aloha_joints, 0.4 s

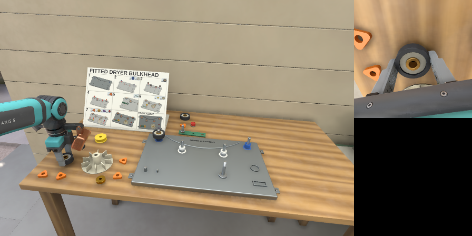R joints -18 -20 128 0 72 80, 418 116 23, 0 0 -100, 88 47 0, 54. Camera 29 -547 595, 78 36 -50, 44 -90 4
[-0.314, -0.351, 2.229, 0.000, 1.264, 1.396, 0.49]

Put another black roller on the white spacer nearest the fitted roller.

[-0.214, -0.348, 2.085, 0.000, 1.405, 1.296, 0.40]
